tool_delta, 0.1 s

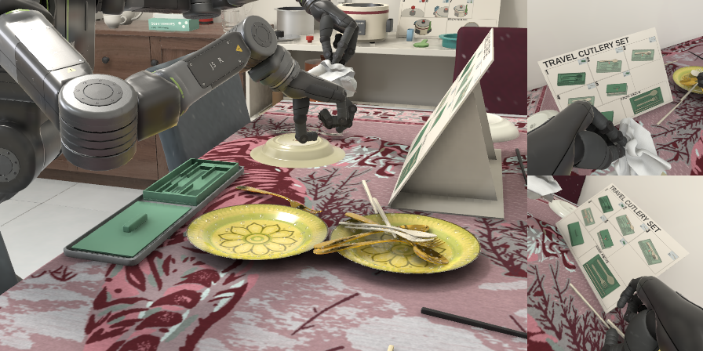R 105 323 1148, 19 98 7, 94 -21 28, 19, tips 17 24 106, 17 73 108, 6 44 74, -10 40 66, -21 39 59. L 144 244 1451, -14 90 -40, -94 0 33, 0, tips 15 -40 125, 24 -50 126, 3 -47 125, -10 -43 56, -22 -42 51. Base. Camera 1197, 0 32 95, 100 1 0

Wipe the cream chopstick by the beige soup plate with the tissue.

R514525519507498512490t500506500i501493500m500500501r500500499l499500499 L500500500500500500500t503480492i497508497m502507496r500500500l501500499 B500500500
